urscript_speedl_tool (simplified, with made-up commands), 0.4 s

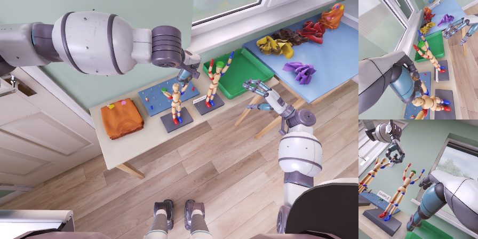R 357 613 467, -66 50 56, -38 -87 33, 119, tips 21 -14 152, 30 130 154, 6 130 154. L 34 475 447, -6 100 5, -54 1 -84, 2, tips 25 -40 133, 28 -69 135, 9 -56 79. Base. Camera 1508, 0 88 47, 100 0 0

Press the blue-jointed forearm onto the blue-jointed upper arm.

right: speedl(in_tool([0.000, 0.000, 0.000, 0.00, 0.00, 0.00]), a=5)
right: rq_move(0)
right: set_thumb([0.000, 0.000, 0.000])
right: set_index([0.000, 0.000, 0.000])
right: set_middle([0.000, 0.000, 0.000])
left: speedl(in_tool([0.001, 0.001, 0.016, 0.00, 0.00, 0.00]), a=5)
left: rq_move(255)
left: set_thumb([0.000, 0.000, 0.000])
left: set_index([0.000, 0.000, 0.000])
left: set_middle([0.000, 0.000, 0.000])
set_base([0.000, 0.000, 0.000])
